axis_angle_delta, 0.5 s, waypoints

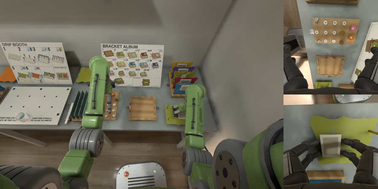R 428 -297 25, 0 0 -100, 10 100 0, 58, tips 18 -37 137, 18 37 137, -18 37 137, -18 -37 137. L 520 149 147, 1 4 -100, 100 -9 0, 126, tips 18 101 127, 18 -101 129, -18 -101 129, -18 101 129. Base. Head -5 57. Camera 102 -6 795, 54 -5 -84, -9 -100 0

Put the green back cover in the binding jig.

right position: 0.0 0.0 -0.3; rotation: 0.06 0.98 -0.21 0.1; gripper: 4.5; thumb: 0.0 0.5 -0.7; index: 0.0 -0.9 -0.7; middle: 0.0 -0.8 -0.7; ring: 0.0 0.8 -0.7
left position: 0.1 -0.1 0.0; thumb: 0.0 -1.8 1.4; index: 0.0 1.8 1.2; middle: 0.0 1.8 1.2; ring: 0.0 -1.8 1.2
base: 0.0 0.0 0.0
